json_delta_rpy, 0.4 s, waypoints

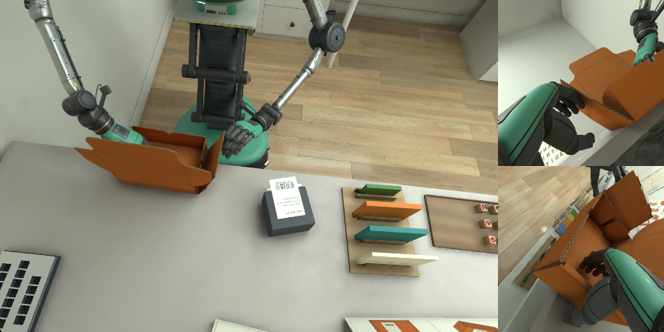R 564 -174 871, 24 -6 -97, 4 100 -6, 78, tips 15 0 124, 21 93 125, 4 93 125, -13 94 122, -28 95 107. L 526 99 901, 82 -45 -35, -25 26 -93, 44, tips 15 -18 125, 21 -78 125, 4 -76 125, -12 -77 121, -28 -79 110. Base. Camera 964 166 1689, -45 1 -89, -9 99 6

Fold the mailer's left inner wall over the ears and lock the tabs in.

{"right": {"position": {"x": -0.9, "y": -0.8, "z": -10.2}, "rotation": {"roll": -1.5, "pitch": 0.3, "yaw": 0.1}, "grip": 0.83, "thumb": {"thumb_x": 0.1, "thumb_y": 0.1, "thumb_z": 0.0}, "index": {"index_x": 2.3, "index_y": 4.2, "index_z": -0.2}, "middle": {"middle_x": 0.0, "middle_y": 0.2, "middle_z": 0.0}, "ring": {"ring_x": 0.0, "ring_y": 0.2, "ring_z": 0.0}, "little": {"little_x": 0.1, "little_y": 0.1, "little_z": 0.0}}, "left": {"position": {"x": 33.1, "y": -16.8, "z": 18.8}, "rotation": {"roll": 16.6, "pitch": -2.4, "yaw": -14.3}, "grip": 0.47, "thumb": {"thumb_x": 0.1, "thumb_y": 0.2, "thumb_z": 0.0}, "index": {"index_x": 0.6, "index_y": -1.4, "index_z": 0.9}, "middle": {"middle_x": 0.0, "middle_y": 0.5, "middle_z": 0.1}, "ring": {"ring_x": 0.0, "ring_y": 0.2, "ring_z": 0.0}, "little": {"little_x": 0.0, "little_y": -0.1, "little_z": 0.1}}, "base": {"forward": 0.0, "left": 0.1, "turn_left": 0.0}}
